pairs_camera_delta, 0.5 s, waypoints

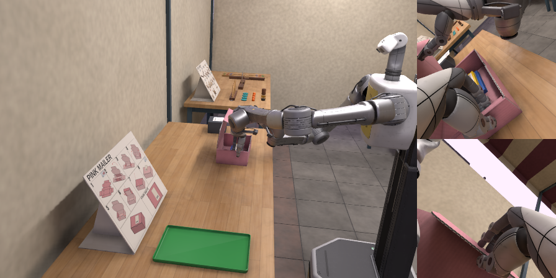R 138 -110 1917, -94 17 29, -27 -90 -34, 13, tips 16 38 134, 27 67 138, 7 67 136, -11 61 132. L 149 69 1843, -11 92 37, -22 34 -91, 7, tips 16 -37 134, 22 -60 135, 7 -60 135, -12 -59 131. Base. Camera 784, 3 -93 -36

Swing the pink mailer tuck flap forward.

R: position x=+43 y=-51 z=-28 rotation rx=-3.9 ry=+5.7 rz=-14.8 grip=+18 thumb thumb_x=-1 thumb_y=-10 thumb_z=+0 index index_x=-3 index_y=+7 index_z=-4 middle middle_x=-1 middle_y=+9 middle_z=-1 ring ring_x=-1 ring_y=+14 ring_z=+0 | L: position x=+1 y=-43 z=-22 rotation rx=+2.0 ry=-4.5 rz=-3.3 grip=+13 thumb thumb_x=-1 thumb_y=+6 thumb_z=+0 index index_x=+0 index_y=-9 index_z=+0 middle middle_x=+0 middle_y=-9 middle_z=+0 ring ring_x=+0 ring_y=-9 ring_z=+0 | base forward=+0 left=+0 turn_left=+0.0
